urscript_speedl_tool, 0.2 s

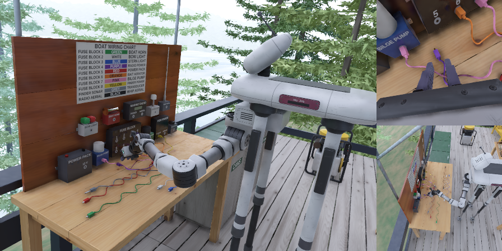R -272 665 1422, -47 71 53, 75 0 66, 25. Base. Camera 732, 3 30 95, 99 -11 0

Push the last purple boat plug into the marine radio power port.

speedl(in_tool([0.031, -0.014, 0.101, 0.31, 0.02, -0.26]), a=5)
rq_move(205)
set_base([0.000, 0.000, 0.00])
